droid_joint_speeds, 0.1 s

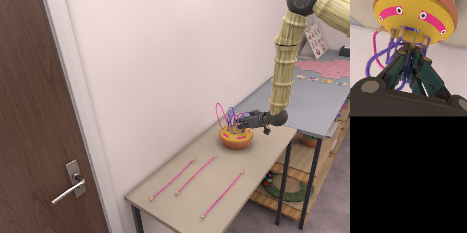R joints 120 -5 0 118 19 57 2, 777 -250 139, 83 -24 -51, 28 96 0, 6. Torso joints 743. Base. Camera 282 865 847, 56 -68 -48, -79 -61 -8

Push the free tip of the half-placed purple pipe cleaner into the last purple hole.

[-0.02, -0.01, 0.00, -0.02, 0.05, -0.04, -0.01, 1.00, 0.001, 0.000, 0.000, 0.00]
